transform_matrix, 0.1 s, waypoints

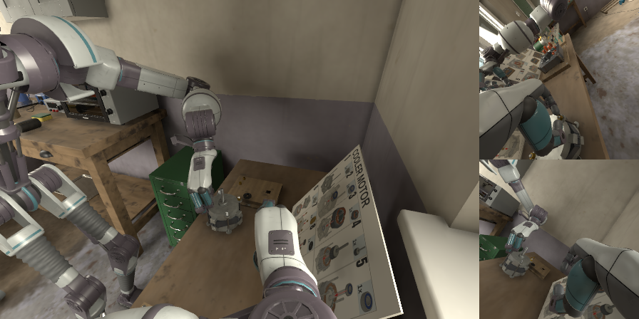R 771 -63 169, -9 56 -82, -14 81 57, 19, tips 24 31 133, 25 86 135, 8 54 93. L 558 93 77, 16 5 -99, -25 97 1, 3, tips 24 -42 133, 26 -76 135, 9 -55 83. Base. Camera 811 -359 535, -27 82 -51, 96 28 -4
right matrix: -0.986 -0.139 -0.093 0.771 -0.167 0.811 0.560 -0.063 -0.003 0.568 -0.823 0.169; gripper: 0.019; thumb: 0.024 0.031 0.133; index: 0.025 0.086 0.135; middle: 0.008 0.054 0.093
left matrix: -0.954 -0.250 0.165 0.558 -0.245 0.968 0.050 0.093 -0.172 0.008 -0.985 0.077; gripper: 0.003; thumb: 0.024 -0.042 0.133; index: 0.026 -0.076 0.135; middle: 0.009 -0.055 0.083
base: 0.000 0.000 0.000

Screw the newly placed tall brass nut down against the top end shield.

right matrix: -0.987 -0.133 -0.091 0.770 -0.161 0.816 0.555 -0.063 0.001 0.562 -0.827 0.168; thumb: 0.024 0.030 0.133; middle: 0.008 0.055 0.093
left matrix: -0.699 -0.705 0.121 0.556 -0.693 0.709 0.131 0.094 -0.178 0.007 -0.984 0.077; middle: 0.009 -0.054 0.092
base: 0.001 0.000 0.000
